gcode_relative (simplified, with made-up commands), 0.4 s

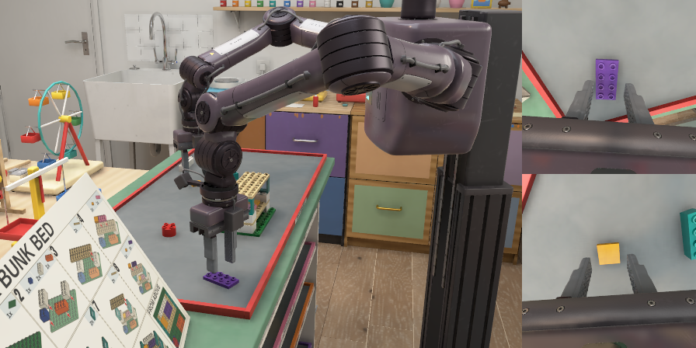R 552 -307 48, 0 0 -100, -93 -37 0, 46. L 480 244 49, 0 -1 -100, -68 -73 1, 39. Base. Camera 469 1173 530, -7 -95 -32, -100 7 0

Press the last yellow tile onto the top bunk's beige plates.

T1 G91 G1 X0.2 Y0.0 Z-17.6 A0.0 B0.1 C0.5 S45.5
